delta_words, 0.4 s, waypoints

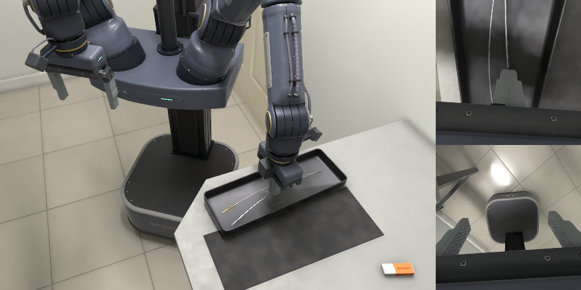R -280 490 604, 0 100 0, -97 0 26, 110. L 131 697 513, 0 100 0, 42 0 -91, 0. Camera 731, 0 73 69, 100 0 0

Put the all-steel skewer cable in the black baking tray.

R right 0 tipaway 0 L down 14 away 1 tipaway 0 open 14
